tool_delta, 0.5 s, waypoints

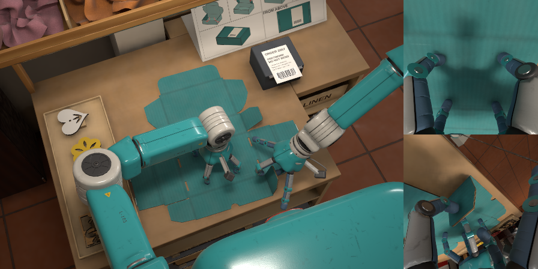R 136 1107 444, -54 83 -17, -79 -56 -25, 40, tips 0 -32 117, 96 0 108, 0 22 111, -96 0 108. L 10 1154 498, 1 100 1, -41 1 -91, 99, tips 0 58 123, 56 0 122, 0 -54 123, -61 0 123. Base. Camera 1168, -2 89 45, 100 2 0

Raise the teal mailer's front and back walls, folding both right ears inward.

R499487491516500500489t500511494i500500500m500501500r500500500 L501502514499501499501t500498501i501500501m500497500r504500501
